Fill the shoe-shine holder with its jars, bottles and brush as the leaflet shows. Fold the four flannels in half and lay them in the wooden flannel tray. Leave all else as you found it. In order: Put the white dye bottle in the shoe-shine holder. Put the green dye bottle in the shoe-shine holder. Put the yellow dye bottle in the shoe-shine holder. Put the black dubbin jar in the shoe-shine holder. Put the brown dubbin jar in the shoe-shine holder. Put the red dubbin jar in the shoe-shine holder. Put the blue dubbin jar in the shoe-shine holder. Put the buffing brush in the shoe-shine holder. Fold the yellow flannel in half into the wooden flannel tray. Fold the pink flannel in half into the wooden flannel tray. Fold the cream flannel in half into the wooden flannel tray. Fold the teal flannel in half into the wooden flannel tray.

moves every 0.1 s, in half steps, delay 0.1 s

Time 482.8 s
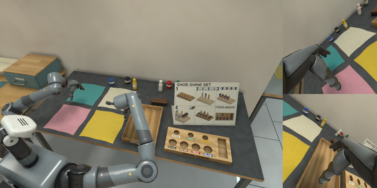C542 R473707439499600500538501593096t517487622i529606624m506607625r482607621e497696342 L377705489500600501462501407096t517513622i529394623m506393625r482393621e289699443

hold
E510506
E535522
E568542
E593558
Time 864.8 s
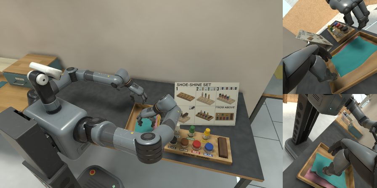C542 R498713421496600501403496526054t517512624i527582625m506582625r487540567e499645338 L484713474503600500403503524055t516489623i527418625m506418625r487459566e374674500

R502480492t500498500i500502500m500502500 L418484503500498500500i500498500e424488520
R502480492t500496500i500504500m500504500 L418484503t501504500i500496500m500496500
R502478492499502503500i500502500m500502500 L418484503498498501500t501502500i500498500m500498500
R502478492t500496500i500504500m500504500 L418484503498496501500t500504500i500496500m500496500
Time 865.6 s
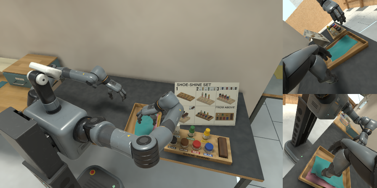C542 R499704417495600501404494527068t516504624i527589625m506589625r487540567e496645334 L449706475505600500402505520068t517495624i527411625m506411625r487459566e339671505

R503478494 L422486503t500502500i500498500
R502484495t500496500i500504500m500504500 L445490502t500504500i500496500m500496500
R501492497i500502500 L469494501t500503500
R502496499 L483496502498498501500
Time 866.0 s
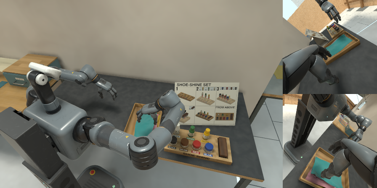C542 R499700416494600502404494528077t516500624i528593625m506593625r487540567e495644333 L434704476505600499402505519075t517499624i528407625m506407625r487459566e322667501

R502496499 L485496501
R499496498 L486500494501502502500e495516498
R498496496 L488498486504506503500e519602501
R501494497i500501500 L485494497502502499500t500501500i500499500m500499500e535682486
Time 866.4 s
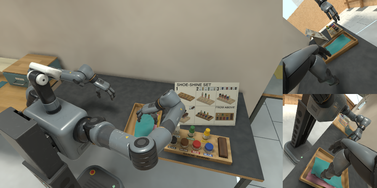C542 R500699416494600502404494528079t516499624i528594625m506594625r487540567e494644333 L431703475504600500402504519078t517501624i528406625m506406625r487459566e318667499

R502496499498502501500 L482490509e557710458
R500496500 L480492513501496497500e586704432
R499496498 L482494509502496499500e617680408
R501496497 L482496505501496502500e628642396
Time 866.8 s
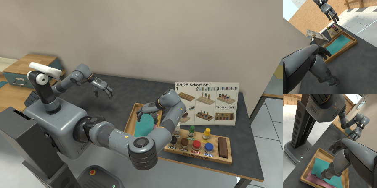C542 R500698415494600501405494529079t516499624i528595625m506594625r487540567e494644332 L427702476506600500402506518080t516502624i528405625m506405625r487459566e330708491

L488498502e587574429
hold
L498500501501500502500
hold
